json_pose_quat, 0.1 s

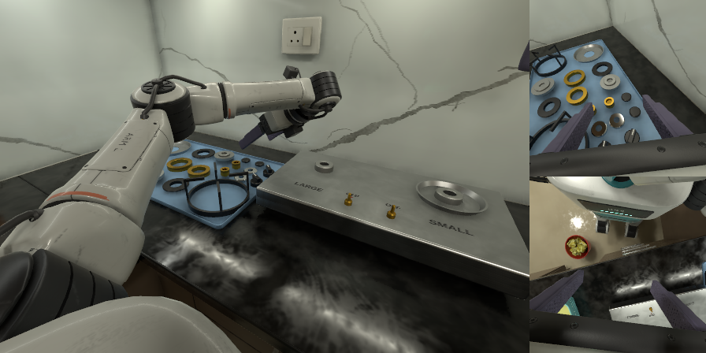R 304 27 353, 0 0 -100, 0 100 0, 128. L 494 612 116, -8 79 -61, 99 10 0, 93. Base. Head 54 29. Camera 124 73 352, 52 71 -48, 81 -59 0
{"right": {"position": [0.304, 0.027, 0.353], "rotation": [0.001, 0.001, 1.000, 0.002], "gripper": 0.128}, "left": {"position": [0.494, 0.612, 0.116], "rotation": [0.329, -0.601, -0.665, -0.297], "gripper": 0.093}, "base": [0.000, 0.000, 0.000], "head": [0.938, 0.501]}

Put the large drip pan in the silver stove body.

{"left": {"position": [0.473, 0.661, 0.113], "rotation": [0.336, -0.585, -0.678, -0.292]}, "head": [0.936, 0.501]}
